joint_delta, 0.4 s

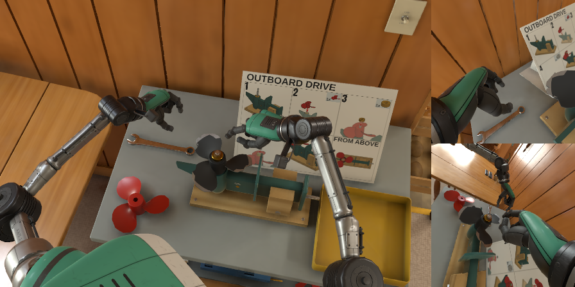R joints 94 25 -68 69 108 -71 -40, 587 7 270, 2 17 -99, 14 98 17, 0, tips 33 78 95, 29 110 121, 6 40 64, -10 38 59, -22 37 55. L joints 55 56 -38 93 68 -53 30, 635 256 174, 15 -40 -90, -99 0 -17, 29, tips 15 -15 124, 15 -75 125, 7 -44 74, -10 -40 66, -22 -39 59. Torso joints 224. Base. Camera -72 -208 1417, 47 22 -86, 42 -91 -1

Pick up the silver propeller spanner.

Rt499501500i500500500m500500499r500500500l501500500 L460459472489385499692496t500496500i500501500m499500500r499500500l500500500
